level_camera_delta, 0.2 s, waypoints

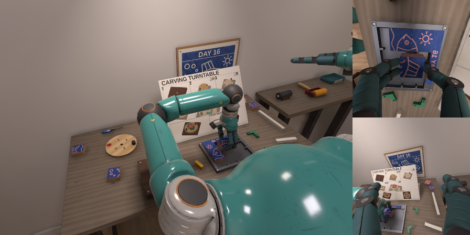R 440 254 644, -47 31 83, 88 17 44, 126, tips 0 -75 146, 12 74 147, -12 74 147. L 187 591 611, 0 100 0, -34 0 94, 44, tips 0 32 145, 12 -29 146, -12 -29 146. Base. Camera 1471, -2 59 80, 100 4 0

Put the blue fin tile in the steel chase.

L501516499501500500485t500493498i500506499m500506499 B500500500
